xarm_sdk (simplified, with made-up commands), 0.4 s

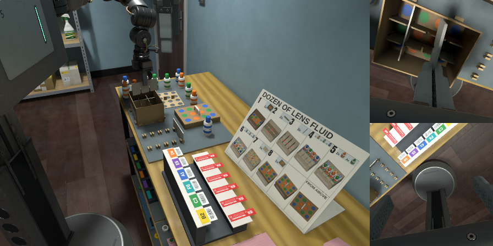R 521 -82 562, 0 0 -100, 0 -100 0, 110. L 320 432 193, 0 0 -100, 58 -82 0, 2. Base. Camera 599 -632 730, -7 81 -58, 100 9 1
right.set_servo_cartesian([520.6, -82.0, 562.5, 180.0, 0.0, 0.0])
right.set_gripper_position(850)
left.set_servo_cartesian([320.2, 432.4, 192.8, 180.0, 0.0, 35.1])
left.set_gripper_position(14)
base.move(0.0, 0.0, 0.0)

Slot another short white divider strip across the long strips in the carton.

right.set_servo_cartesian([520.7, -82.2, 562.4, 179.9, 0.0, 0.0])
left.set_servo_cartesian([312.6, 445.8, 173.0, 180.0, 0.0, 41.6])
left.set_gripper_position(0)
